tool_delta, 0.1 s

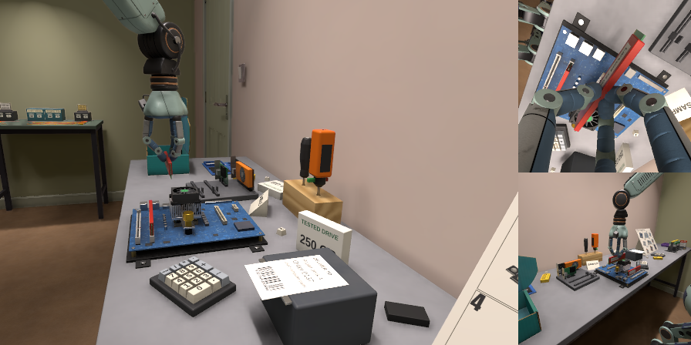R -206 153 727, 3 100 -1, 93 -3 36, 1, tips 0 -11 145, 4 5 145, -6 5 144. Base. Camera 303, 1 25 97, 100 -4 0

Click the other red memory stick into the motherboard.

R456469512501499501533t500528481i469479468m530481470
